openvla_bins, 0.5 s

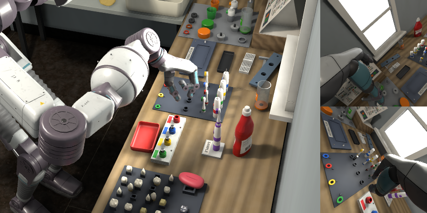R 79 -40 1777, 13 85 50, 95 -25 18, 9, tips 21 37 153, 23 79 154, 9 54 93. L 255 -501 1921, 2 73 68, -83 -37 41, 119, tips 21 13 152, 30 -130 154, 6 -130 154. Camera 1269, -2 -73 -68

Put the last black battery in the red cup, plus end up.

145 96 155 126 74 85 20 128 128 128 128 128 128 128 128 128 128 128 128 128 128 128 255 128 128 128 128 128 128 128 128 128
